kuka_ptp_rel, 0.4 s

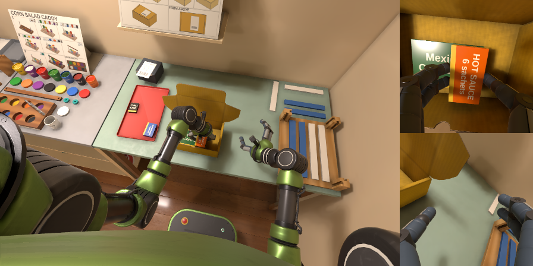R joints 2 -16 117 40 -78 13, 516 -123 166, 87 27 -42, 48 -65 59, 95, tips 0 -56 146, 12 55 147, -12 56 147. L joints -10 2 95 36 -84 97, 498 92 52, 13 4 -99, 0 -100 -4, 45, tips 0 32 145, 12 -30 147, -12 -31 146. Torso joints 755. Base. Camera 95 13 891, 45 10 -89, 21 -98 0

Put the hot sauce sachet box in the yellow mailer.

R: PTP_REL {A1 0.01, A2 0.08, A3 -0.08, A4 0.01, A5 -0.02, A6 0.00}
R: GRIP(95.0)
L: PTP_REL {A1 0.06, A2 0.20, A3 -2.96, A4 0.25, A5 2.16, A6 -1.70}
L: GRIP(45.4)
L: SET_thumb({thumb_x 0.0, thumb_y 9.1, thumb_z 1.5})
L: SET_index({index_x 0.0, index_y -7.3, index_z 1.4})
L: SET_middle({middle_x 0.0, middle_y -6.9, middle_z 0.9})
